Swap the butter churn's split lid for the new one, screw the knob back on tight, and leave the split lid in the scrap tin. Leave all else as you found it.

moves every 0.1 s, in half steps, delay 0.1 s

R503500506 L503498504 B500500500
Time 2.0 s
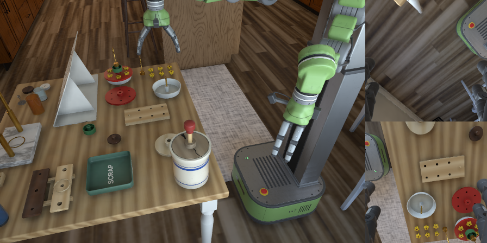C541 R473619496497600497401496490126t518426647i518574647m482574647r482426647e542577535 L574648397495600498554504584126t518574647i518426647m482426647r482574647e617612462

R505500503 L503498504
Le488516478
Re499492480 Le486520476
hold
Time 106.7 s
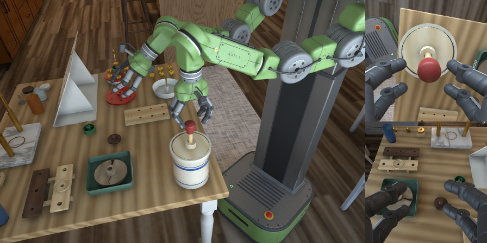C541 R440632452429567480473500596047t518469647i518531647m482531647r482469647e546612506 L502636412498600499406498465051t518534646i518467647m482467647r482533647e574600429

L539464501488486526500
L545484500487486529500
L545492502487488529500
L543492503489488530500
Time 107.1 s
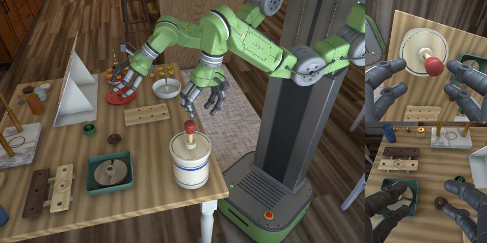C541 R440632453429567480473500596047t518469647i518531647m482531647r482469647e546612506 L509629413481598491412479458051t518534646i518467647m482467647r482533647e586606432

L543492503489488530500
L543492503489488530500
L543492503489488530500
L543492503489490530500
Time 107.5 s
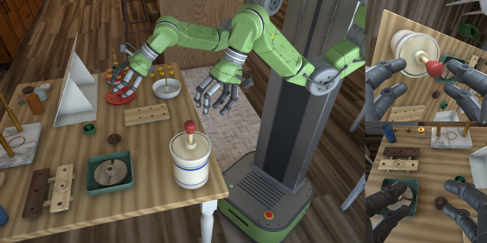C541 R440632452429567480473500596047t518469647i518531647m482531647r482469647e546612506 L518627413459589479425454453051t518534646i518467647m482467647r482533647e601618436

L541492501491490530500
L535492500493492528500
L527494501496494521500
L516496501496496513500
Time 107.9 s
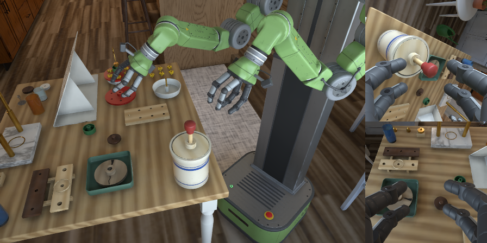C541 R440632453429567480473500596047t518469647i518531647m482531647r482469647e546612506 L525625413443577470440437452051t518534646i518467647m482467647r482533647e617626439

L508498501
hold
hold
hold
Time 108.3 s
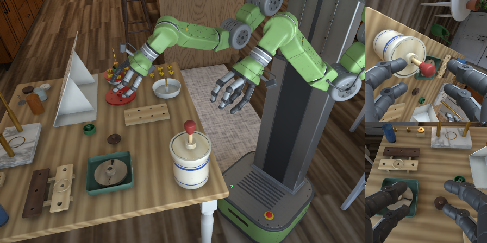C541 R440632452429567480473500596047t518469647i518531647m482531647r482469647e546612506 L526624413441574469443434452051t518534646i518467647m482467647r482533647e622627440

hold
hold
L503498504
hold
hold
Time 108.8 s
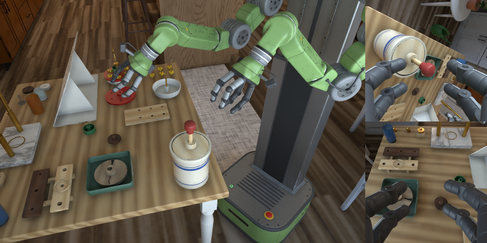C541 R440632452429567480473500596047t518469647i518531647m482531647r482469647e546612506 L526624413441574469443434452051t518534646i518467647m482467647r482533647e622627440

hold
hold
hold
hold
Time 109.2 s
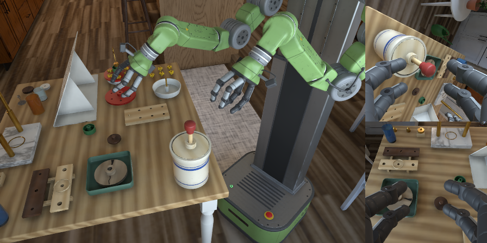C541 R440632452429567480473500596047t518469647i518531647m482531647r482469647e546612506 L526624413441574469442434452051t518534646i518467647m482467647r482533647e622627440

hold
hold
hold
hold
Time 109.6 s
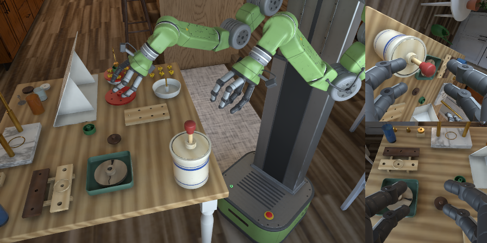C541 R440632452429567480473500596047t518469647i518531647m482531647r482469647e546612506 L526624413441574469443434452051t518534646i518467647m482467647r482533647e622627440

done
